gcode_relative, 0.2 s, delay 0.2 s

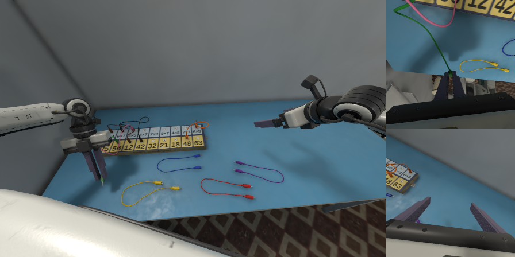R 594 -201 227, 61 24 -76, 54 -82 18, 128. L 249 406 104, -47 -22 -86, 56 -83 -9, 12. Base. Head 14 48. Camera 146 19 589, 65 16 -74, 24 -97 0

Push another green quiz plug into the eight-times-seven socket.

T2 G91 G1 X45.3 Y-3.7 Z21.9 A8.7 B-8.4 C1.3 S0.0
